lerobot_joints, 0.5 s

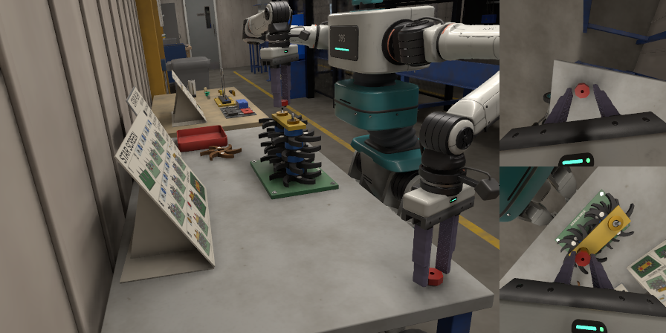R joints 99 17 -80 111 -77 99 -31, 340 -16 1027, 0 0 -100, 80 60 0, 34. L joints 80 105 -102 92 -88 68 -85, 252 632 823, 0 0 -100, 94 33 0, 52. Torso joints 361. Base. Camera 657 1160 1272, -16 -92 -35, -98 20 -8
{"right_j1.pos": 99.0, "right_j2.pos": 16.7, "right_j3.pos": -79.9, "right_j4.pos": 110.6, "right_j5.pos": -77.5, "right_j6.pos": 98.9, "right_j7.pos": -31.5, "right_grip.pos": 27, "left_j1.pos": 79.6, "left_j2.pos": 105.5, "left_j3.pos": -101.8, "left_j4.pos": 92.0, "left_j5.pos": -87.6, "left_j6.pos": 68.1, "left_j7.pos": -84.8, "left_grip.pos": 41, "t1.pos": 361.0, "forward.pos": 0.0, "left.pos": 0.0, "turn_left.pos": 0.0}

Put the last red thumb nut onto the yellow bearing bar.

{"right_j1.pos": 97.8, "right_j2.pos": 16.8, "right_j3.pos": -80.9, "right_j4.pos": 111.3, "right_j5.pos": -78.9, "right_j6.pos": 98.0, "right_j7.pos": -31.2, "right_grip.pos": 19, "left_j1.pos": 79.0, "left_j2.pos": 105.2, "left_j3.pos": -102.9, "left_j4.pos": 91.9, "left_j5.pos": -87.5, "left_j6.pos": 66.4, "left_j7.pos": -84.7, "left_grip.pos": 9, "t1.pos": 361.1, "forward.pos": -0.1, "left.pos": 0.0, "turn_left.pos": 0.0}
